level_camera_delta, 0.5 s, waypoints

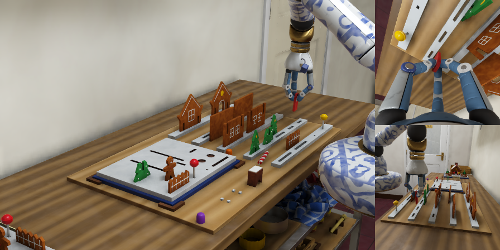R 355 503 1661, -1 100 -1, -87 0 50, 5, tips 0 -12 146, 8 6 145, -8 6 145. Camera 1397, 0 34 94, 100 -1 0

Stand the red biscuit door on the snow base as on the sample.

R415462417497461498495t500515492i487489490m512490492
